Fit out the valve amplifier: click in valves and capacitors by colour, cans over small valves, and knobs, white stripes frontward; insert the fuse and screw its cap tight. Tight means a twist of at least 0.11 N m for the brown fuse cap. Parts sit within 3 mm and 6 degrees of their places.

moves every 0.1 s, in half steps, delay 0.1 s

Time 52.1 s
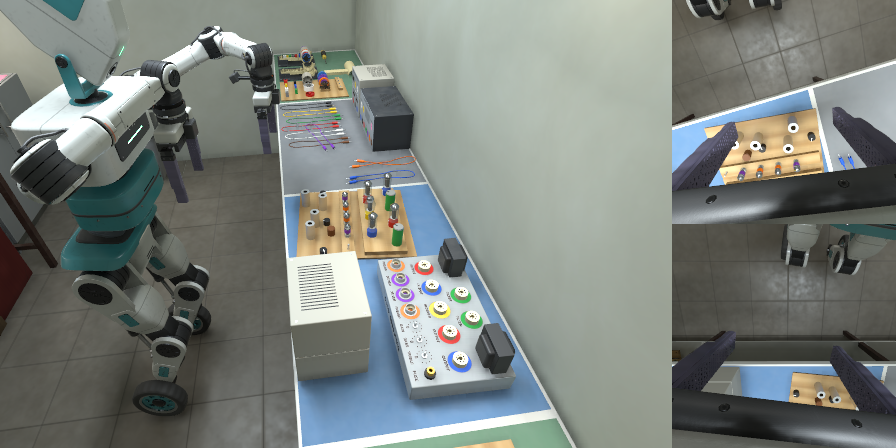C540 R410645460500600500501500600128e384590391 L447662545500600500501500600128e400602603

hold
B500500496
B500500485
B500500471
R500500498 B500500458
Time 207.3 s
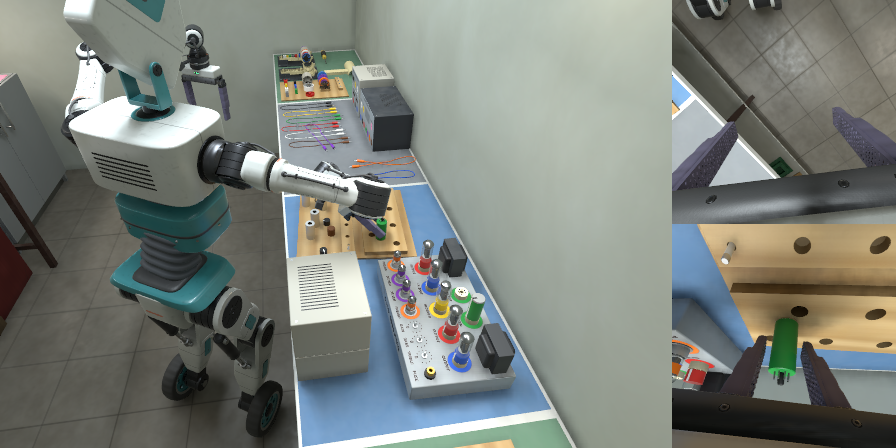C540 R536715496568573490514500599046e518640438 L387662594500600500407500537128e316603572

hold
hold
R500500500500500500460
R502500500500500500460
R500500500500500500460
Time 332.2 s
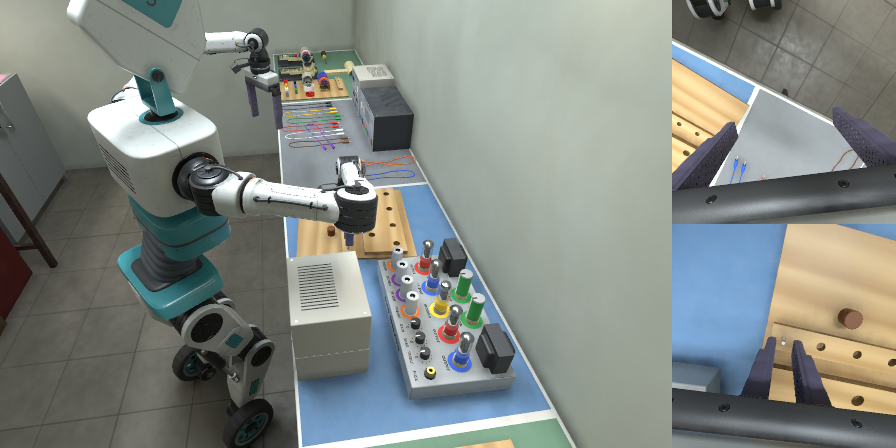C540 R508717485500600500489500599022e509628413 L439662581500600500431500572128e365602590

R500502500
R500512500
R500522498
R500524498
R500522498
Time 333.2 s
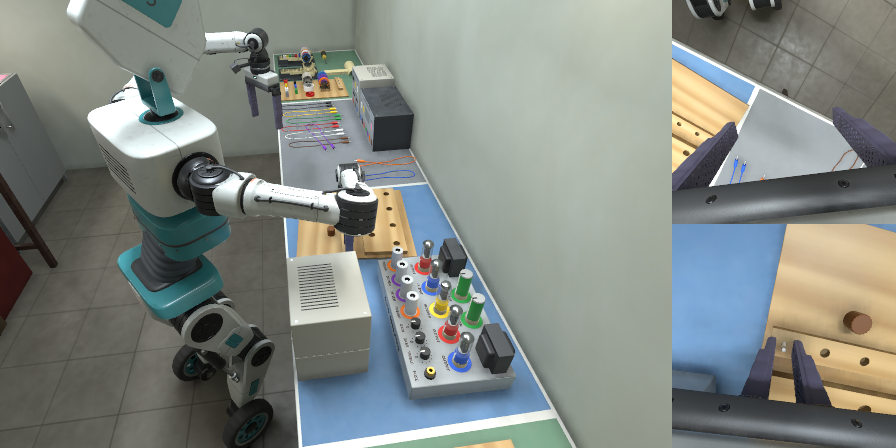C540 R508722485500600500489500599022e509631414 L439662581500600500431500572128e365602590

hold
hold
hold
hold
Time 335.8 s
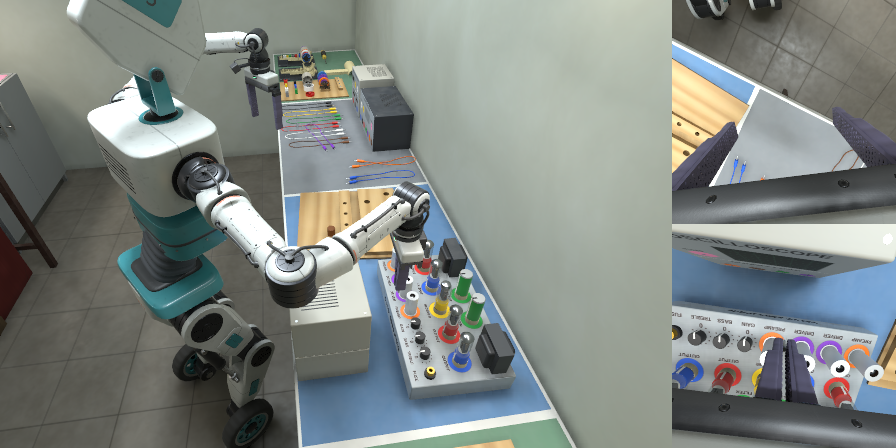C540 R539694416500600501489499599005e481631369 L439662581500600500431500572128e365602590

R528488399
R528488399e486506491
R527490397e490506494
R530492399e498504499
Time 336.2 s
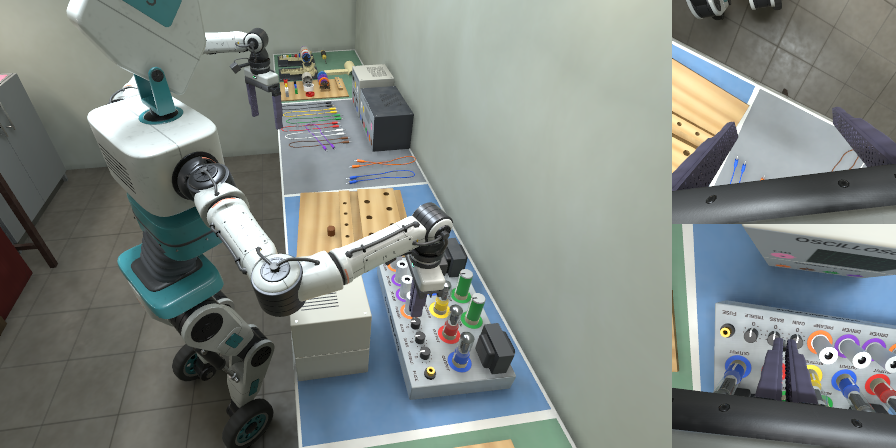C540 R545691394500600501489499599005e475632366 L439662581500600500431500572128e365602590

R526504408
R522518419
R517534441
R512544464
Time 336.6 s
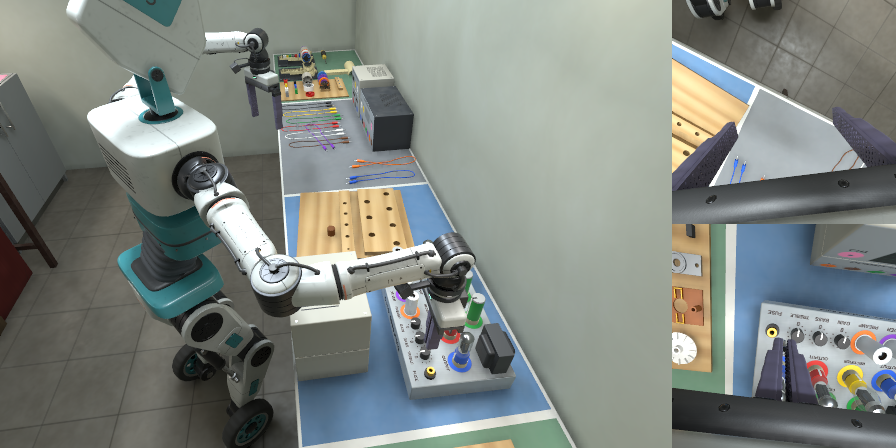C540 R550693374500600501489499599005e475632366 L439662581500600500431500572128e365602590

R506548482
R503542495
R502524500
R500508500
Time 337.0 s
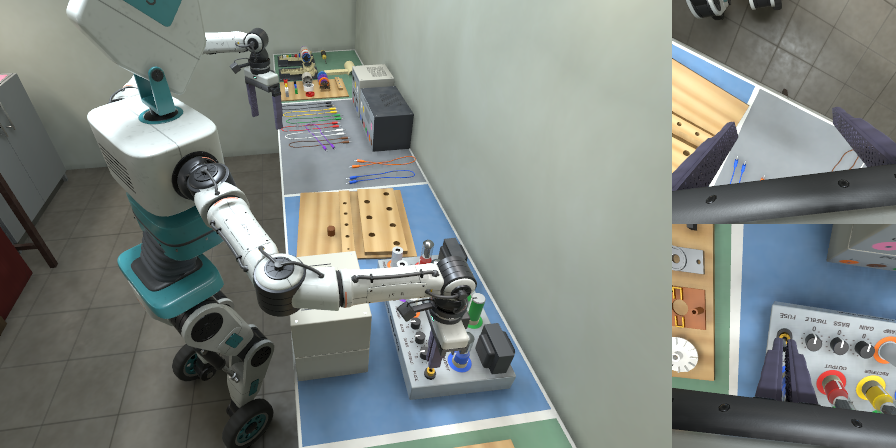C540 R551702371500600500489500599005e476632366 L439662581500600500431500572128e365602590

hold
hold
R500506502
R501510504
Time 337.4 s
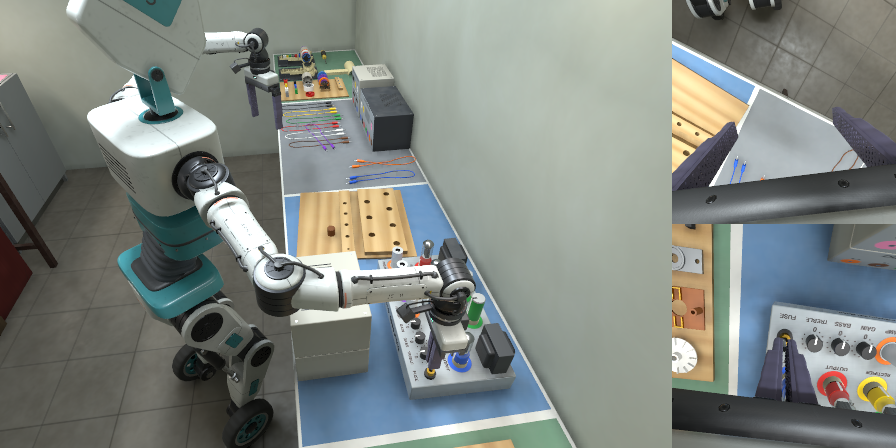C540 R551703371500600500489500599005e476632366 L439662581500600500431500572128e365602590

R500512502
R500510500
R500510500
R500510500
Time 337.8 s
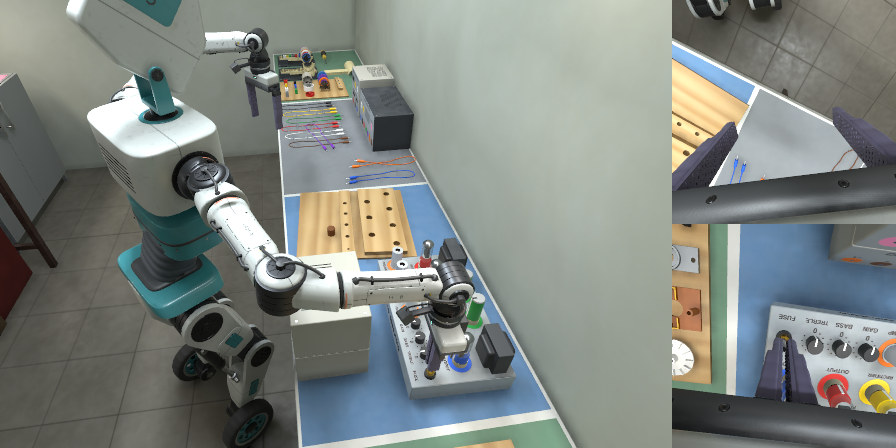C540 R551705371500600500489500599005e476632366 L439662581500600500431500572128e365602590

hold
hold
hold
R500506500
R500512500
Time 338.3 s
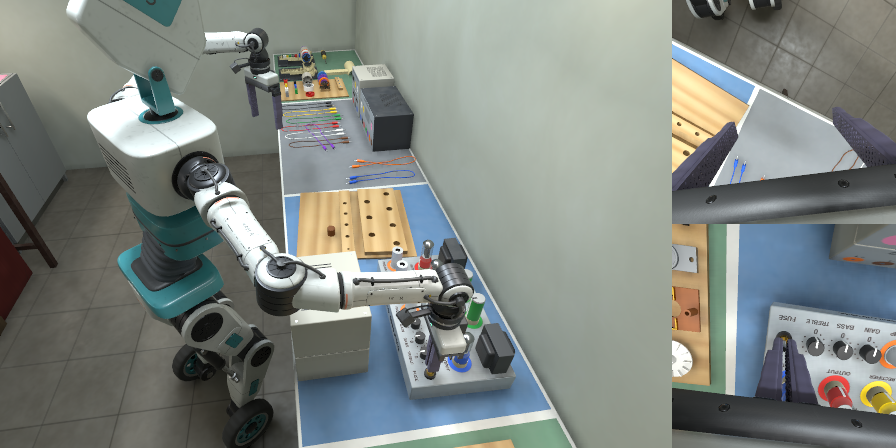C540 R551706371500600500489500599005e476632366 L439662581500600500431500572128e365602590

R500514500
R500512500
hold
hold
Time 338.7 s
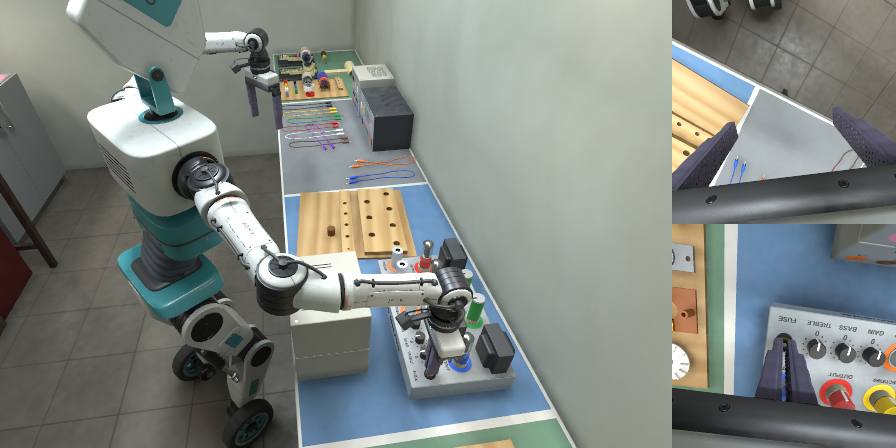C540 R551709371500600500489500599005e476632366 L439662581500600500431500572128e365602590

hold
R500500500500500500510
R500500500500500500508
hold
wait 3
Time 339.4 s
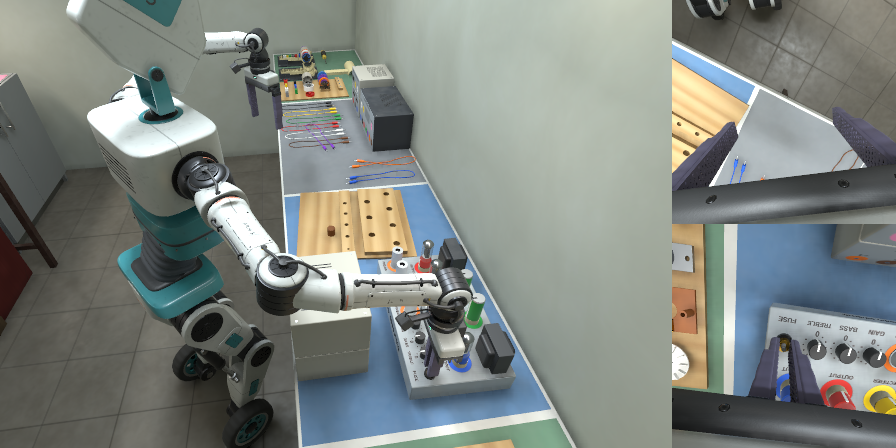C540 R551709371500600500489500599013e476632366 L439662581500600500431500572128e365602590

R500490500
R500470500
R497452507
R494444518e495506497
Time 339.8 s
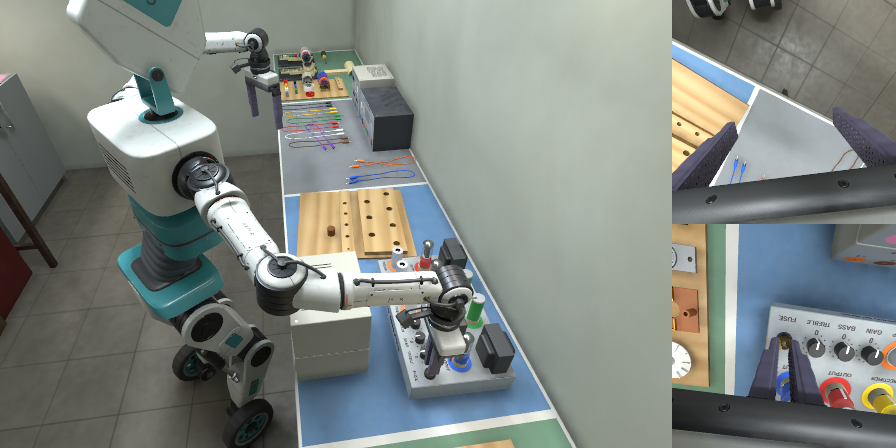C540 R551706371500600500489500599013e476632366 L439662581500600500431500572128e365602590

R490448535500498500503
R486458553
R480472572500498502507
R476486590500496502500
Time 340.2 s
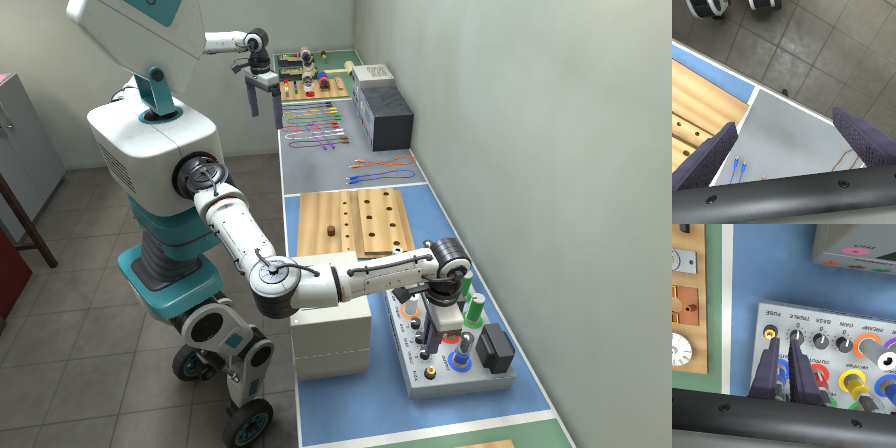C540 R549695379501600500488500599013e474632365 L439662581500600500431500572128e365602590

R474498599500496500505
R472504601500496500500
R473508603502496501505
R473508603502496501500
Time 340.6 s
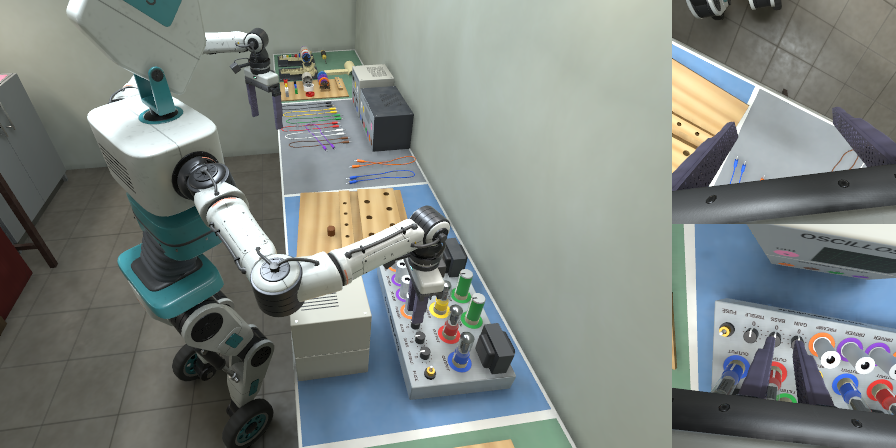C540 R543694399501600499486501599025e476631366 L439662581500600500431500572128e365602590

R471510603500496502505
R471510603
R474508599502496501504
R473508588
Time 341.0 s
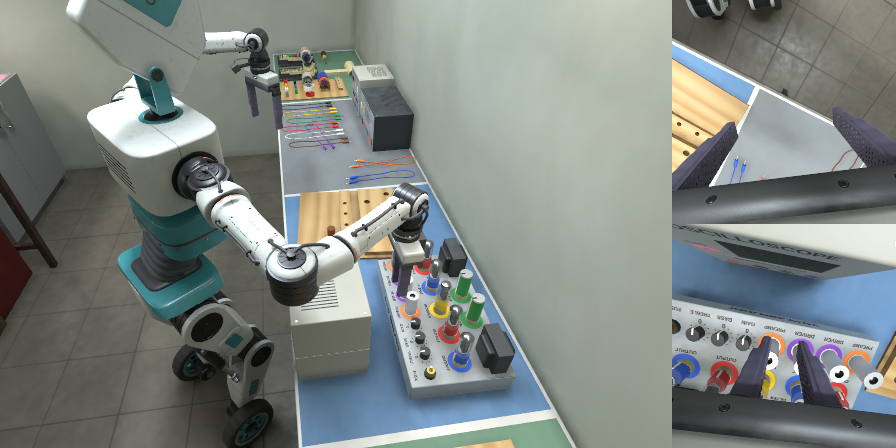C540 R537696422500600499483501599035e482629371 L439662581500600501431500572128e365602590

R474506580502496500500
R469506571
R464506572
R458508582502496500500
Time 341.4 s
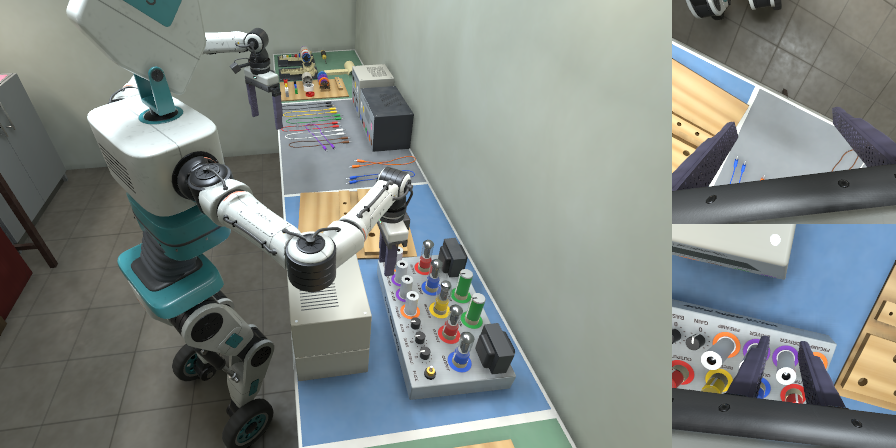C540 R531697440500600500481500598039e489628377 L439662581500600501431500572128e365602590

R452508591e540488548
R450508594500496502500e544484557 Le500504502
R450510594500496502500e544486566
R452508591500496500500e541488570
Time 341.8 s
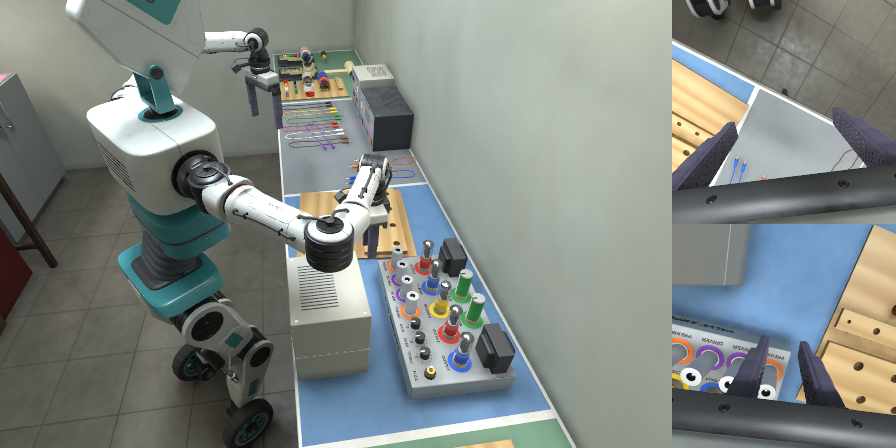C540 R520699459500600500478500598039e498626387 L439662581500600501431500572128e365602590

R450508592502496500500
R448508592502496501500
R448510594500496502500
R450510594500496500500
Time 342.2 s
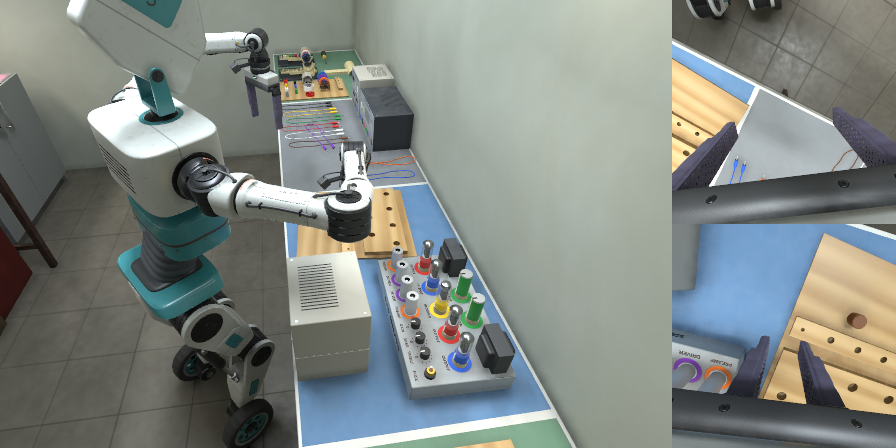C540 R509701479500600500475500597039e506623404 L439662581500600500431500572128e365603590

R452516591502496500500
R456526584502496501500
R463538570e506508579
R471548552502498500500
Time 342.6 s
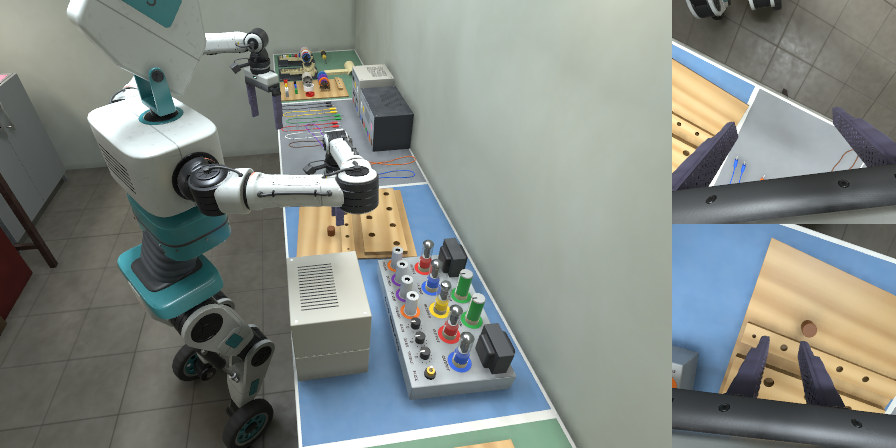C540 R499705499500600500473500596039e511624426 L439662581500600501431500572128e365603590

R483552531
R493548514
R499534504
R502516500
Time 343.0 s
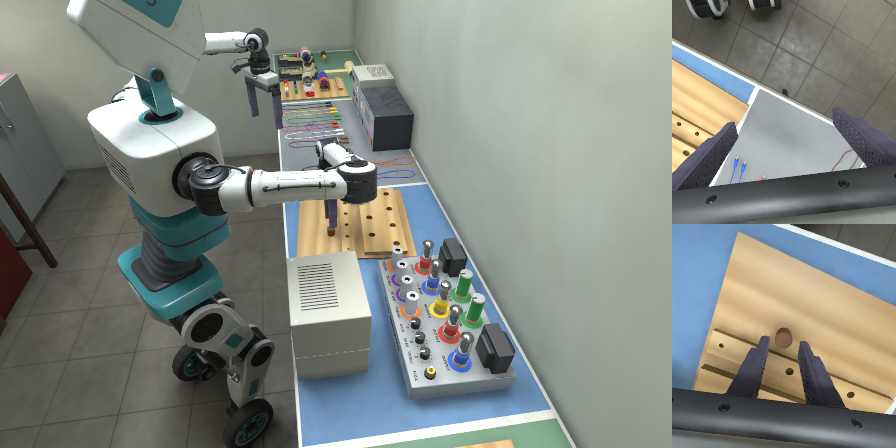C540 R494716507500600500472500596039e511628436 L439662581500600501431500572128e365603590

hold
R500500498
hold
R500508500
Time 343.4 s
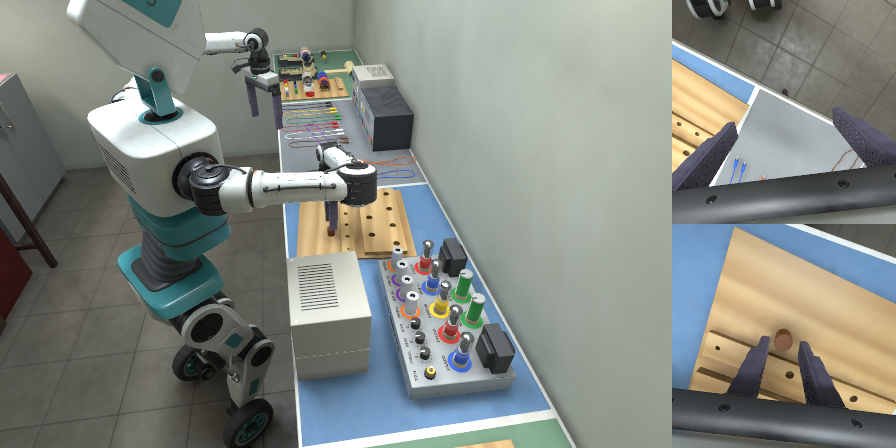C540 R495718506500600500472500596039e511629436 L439662581500600500431500572128e365603590

R500524500
R500534498
R500534500
R500526500
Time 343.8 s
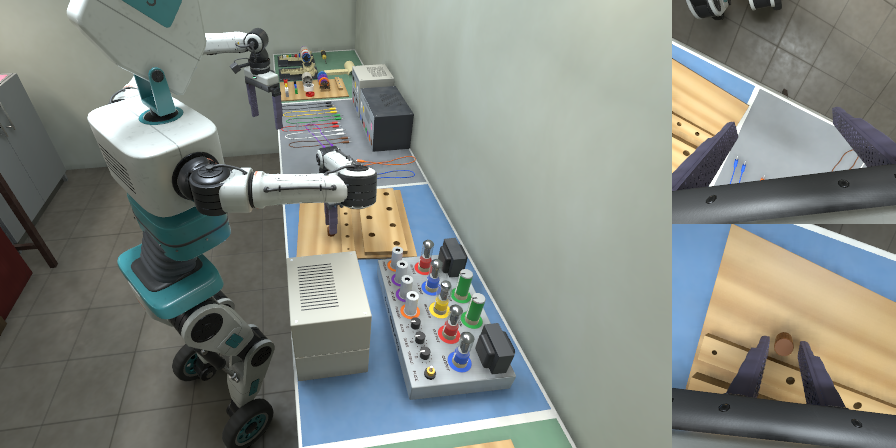C540 R495722506500600500472500596039e511631436 L439662581500600500431500572128e365603590

R500512500
hold
hold
R500500500500500500461
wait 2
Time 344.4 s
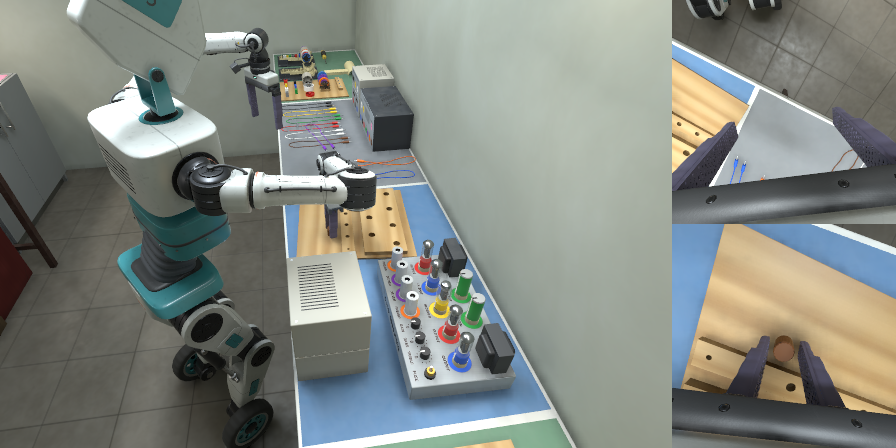C540 R495725506500600500472500596039e511633437 L439662581500600500431500572128e365603590

hold
hold
hold
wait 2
R501478498
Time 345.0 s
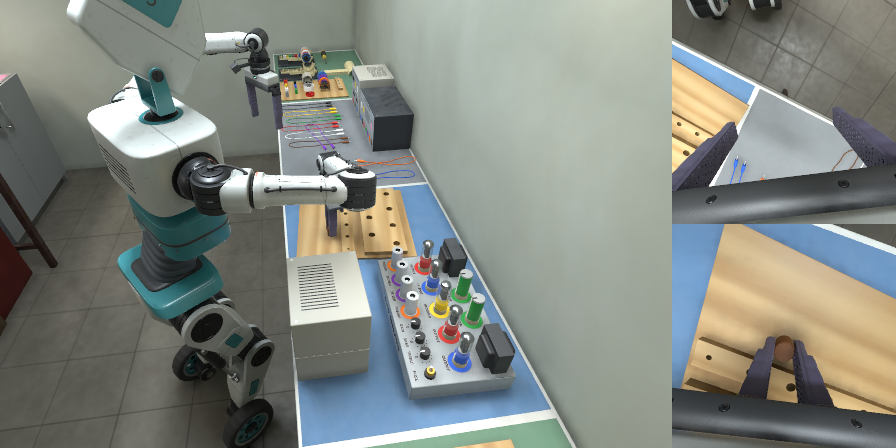C540 R495725506500600500472500596025e511633437 L439662581500600500431500572128e365603590

R503454495
R509440486500498500500e502468475
R516436472500494500500e501464461 Le498496500
R524440455500482500500
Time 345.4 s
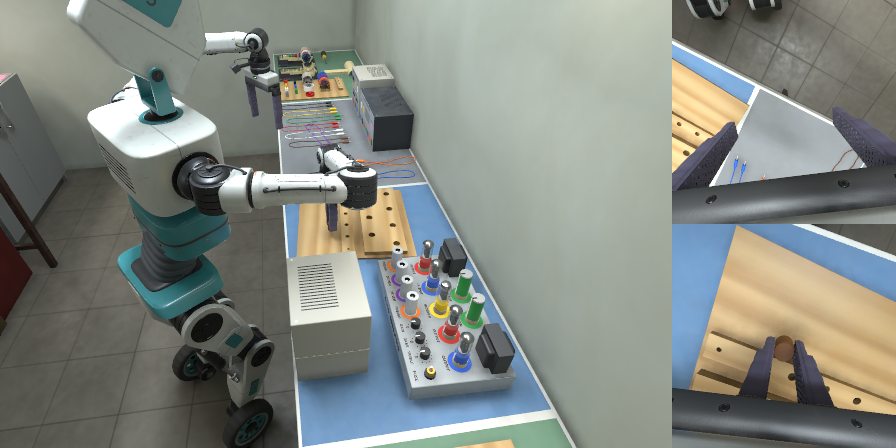C540 R495717505500600501471500596025e511629434 L439662581500600500431500572128e365603590

R529450442498472500500
R534460435498466500500
R537468432498464500500
R538476427498462500500
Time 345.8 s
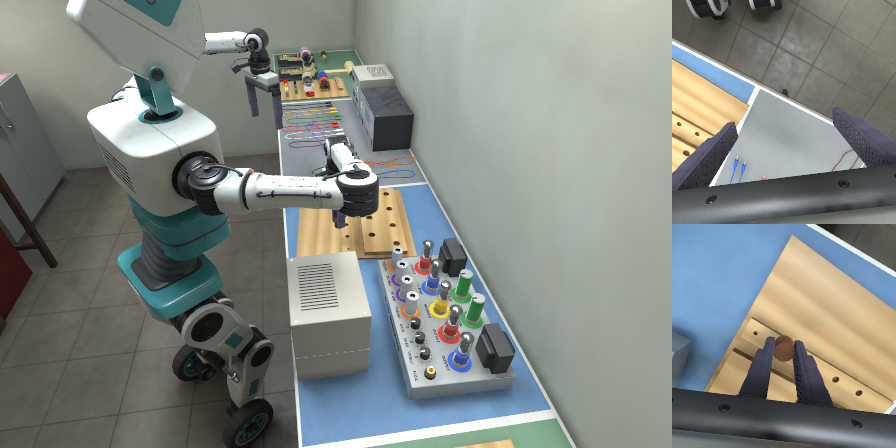C540 R502706493500600501454499589025e510624419 L439662581500600500431500572128e365602590

R540482427500462500500
R540486427500462500500
R538488427498460500500
R538488427498460499500
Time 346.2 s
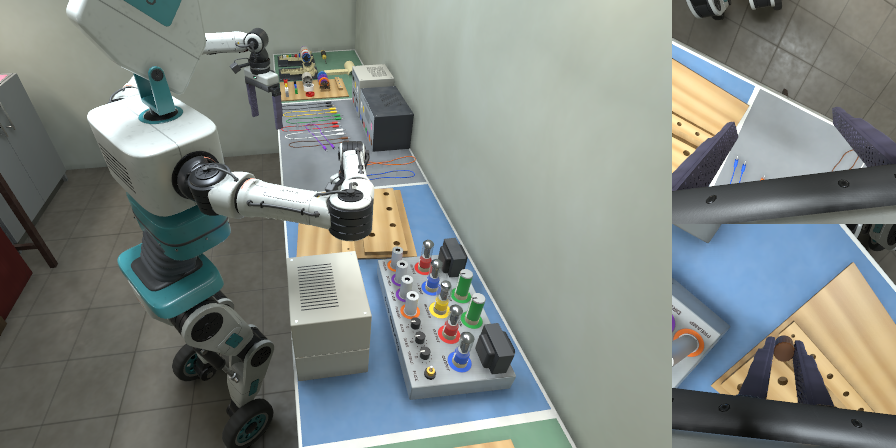C540 R510701477499600501431499572025e506624402 L439662581500600500431500572128e365602590

R540488427500462498500
R540490427500462498500
R540490427498462500500
R541488429498462500500
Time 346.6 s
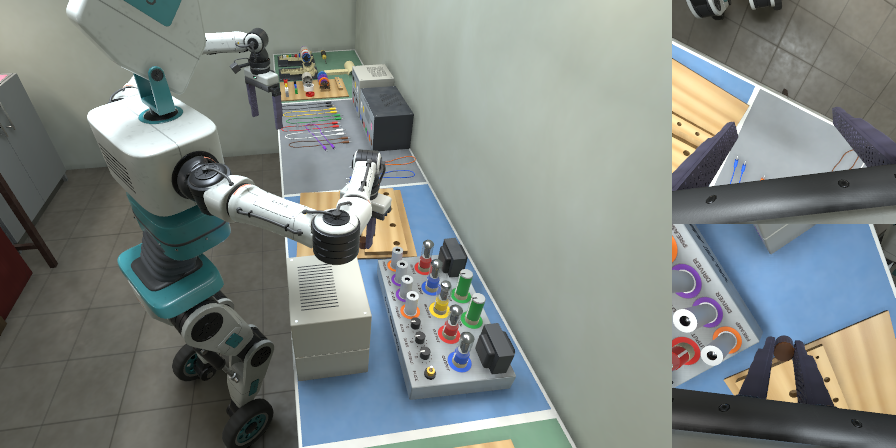C540 R519699461500600501413499549025e498626388 L439662581500600500431500572128e365602590

R539488429500460498500
R538488427500460498500
R538488427498462499500
R533490433498466500500
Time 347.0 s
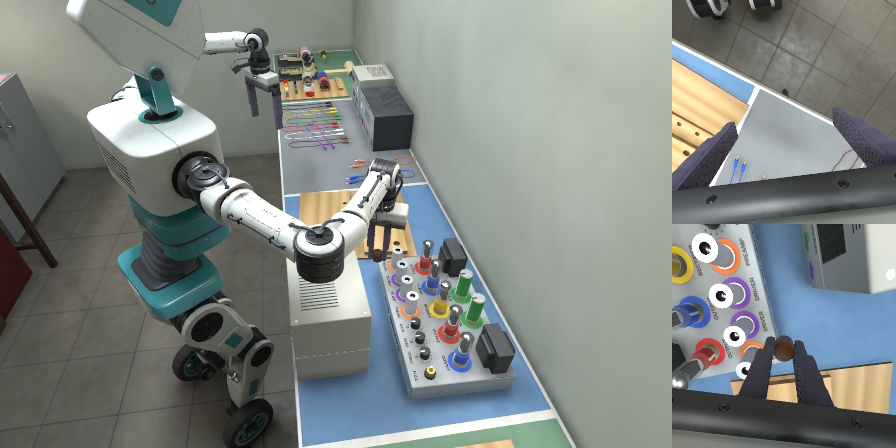C540 R528696445500600501402499521025e491627379 L439662581500600500431500572128e365602590

R528492436500468500500
R524492435500466498500
R521490431498466499500e472512478
R522488427498464500500e473514480
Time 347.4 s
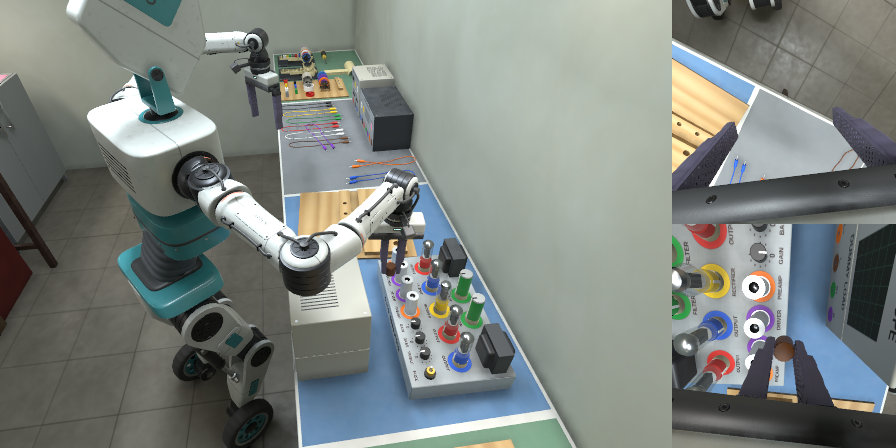C540 R534694431500600501400500496025e485628373 L439662581500600500431500572128e365602590

R523488423500462500500e473516482
R522490421500462500500e473510480
R520490419500462498500
R520490419498462499500
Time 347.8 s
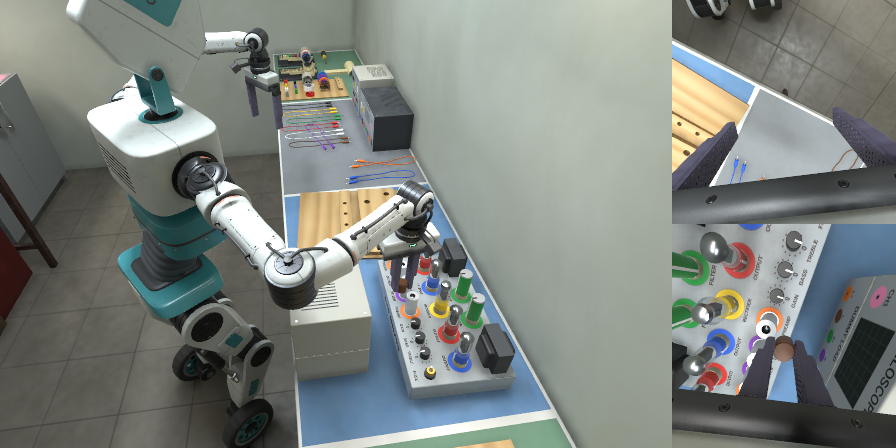C540 R539692414499600501405499469025e480631369 L439661581500600500431500572128e365602590

R522488419498460499500
R522490421498460500500
R522492421500462500500
R522496421500462498500
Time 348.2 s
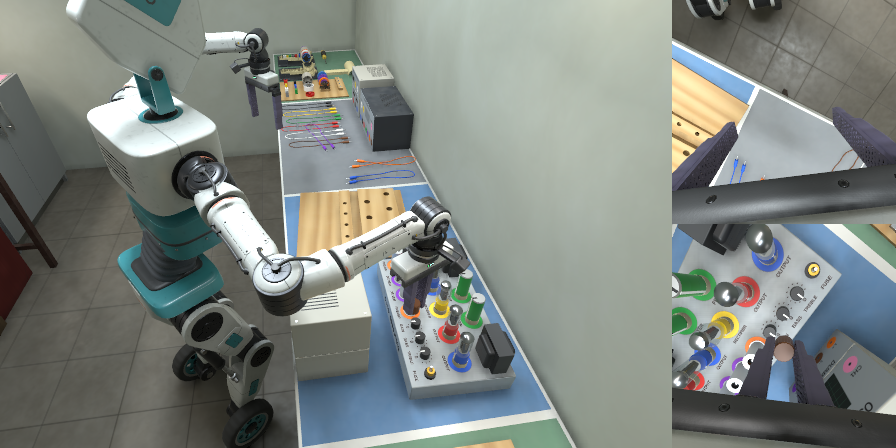C540 R544689396499600500418500443025e476632366 L439662581500600500431500572128e365602590

R521500421498462499500
R520508428498464499500
R518520436498470500500e503506503
R515536449500480500500
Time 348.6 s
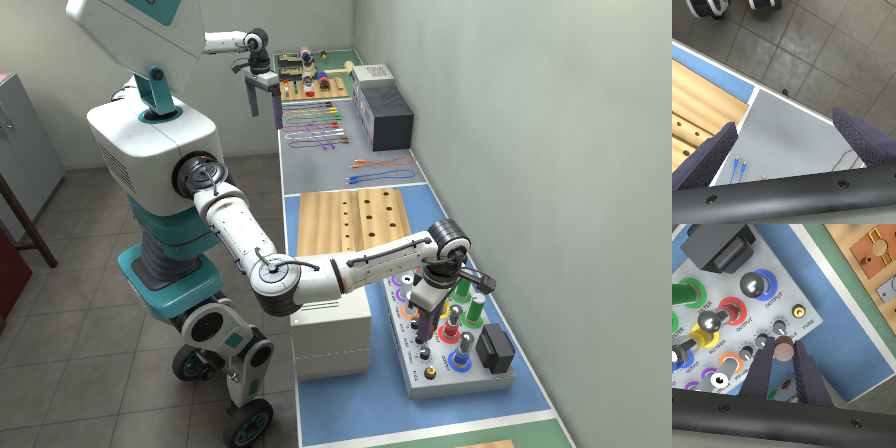C540 R548689380499600500437500422025e475631366 L439662581500600500431500572128e365602590

R512550464500490498500
R506552480
R501546494
R500528500
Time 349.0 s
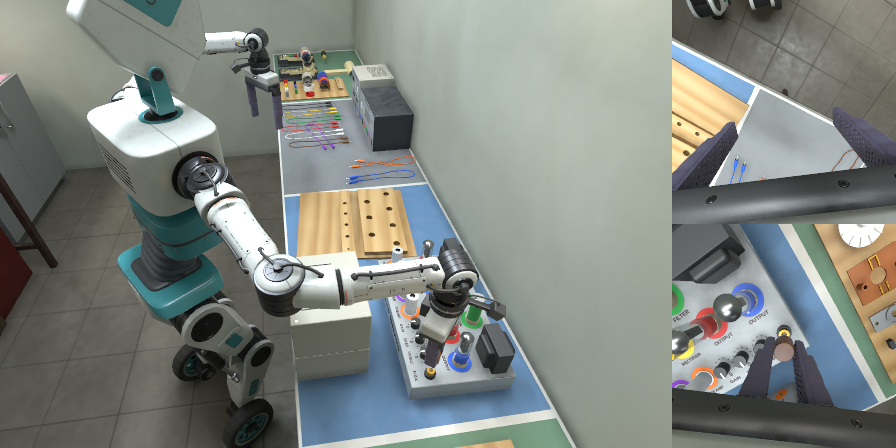C540 R551699371500600500445500417025e476632366 L439662581500600500431500572128e365602590

hold
hold
hold
R500504500
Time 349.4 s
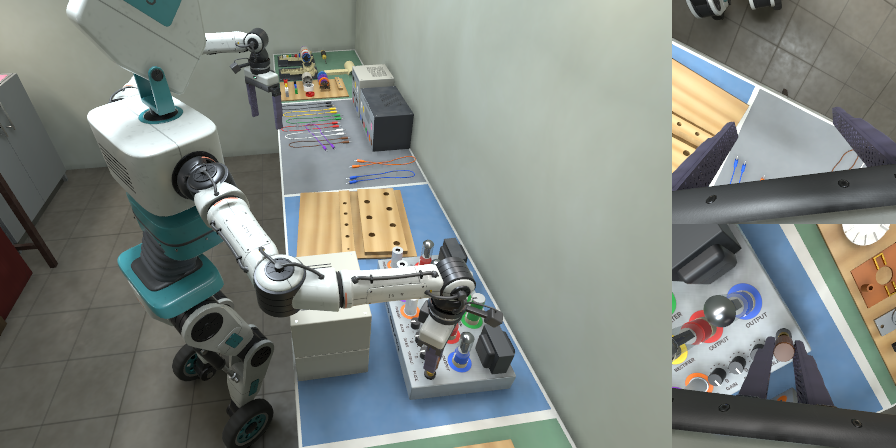C540 R551703371500600500445500417025e476632366 L439662581500600500431500572128e365602590

R500510502
R500512500
R500512500
R500514500
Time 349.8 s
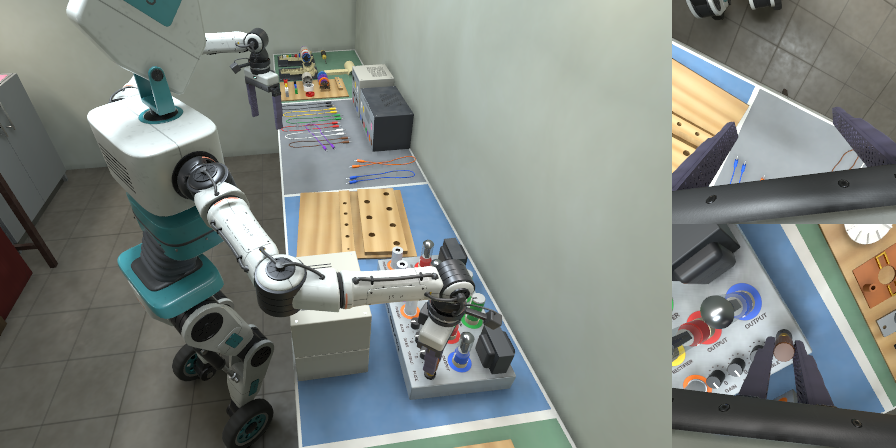C540 R551705371500600500445500417025e476632366 L439662581500600500431500572128e365602590

R500514500
R500512500
R500512500
R500512500
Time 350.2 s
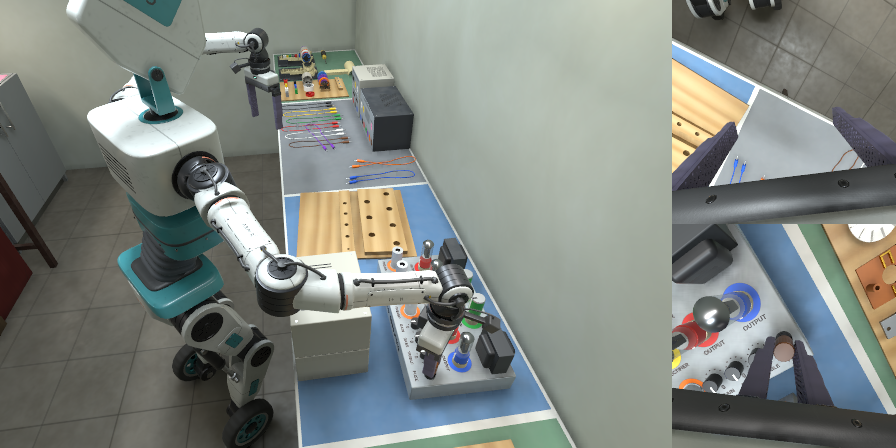C540 R551708371500600500445500417025e476632366 L439662581500600500431500572128e365602590

R500512500
R500508500
hold
hold
R500502500500546500500
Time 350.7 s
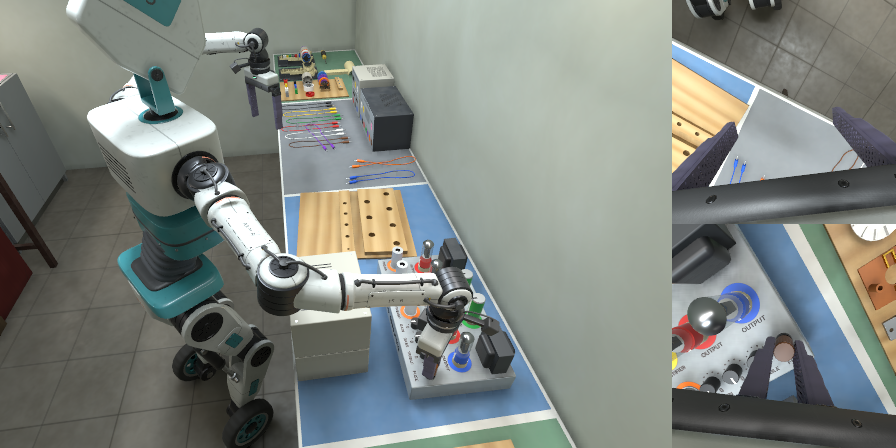C540 R551709371500600500445500417025e477632367 L439662581500600500431500572128e365602590

R500502500500592500500
R500502500500608500500e498508500
R500502500500608500500
R500502500500610500500
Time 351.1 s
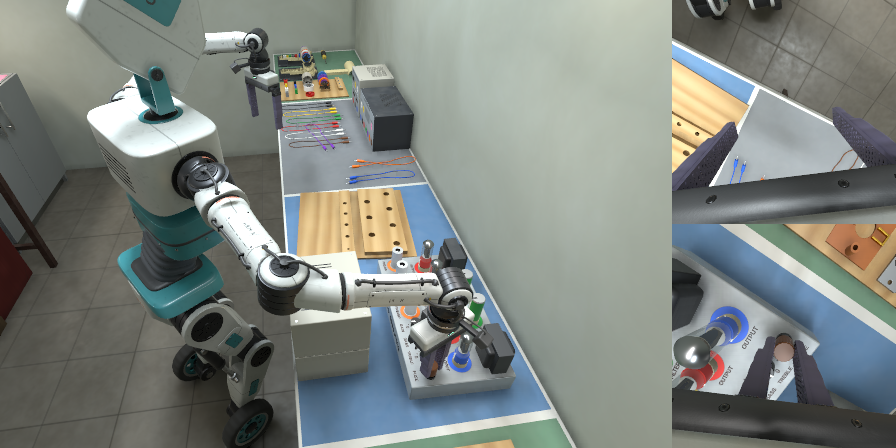C540 R551709371499600500410499457025e477633367 L439662581500600500431500572128e365602590

R500502500500610500500
R500502500500608500500
R500502500500608500500
R500502500500610500500e496504499
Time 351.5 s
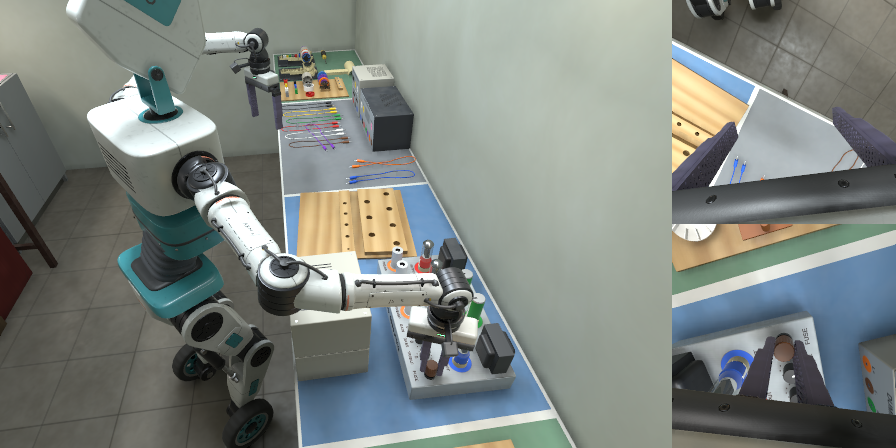C540 R551709371500600500407500536025e477632367 L439662581500600500431500572128e365602590

R500502500500610500500
R500502500500610500500
R500502500500608500500
R500502500500608500500e496502499
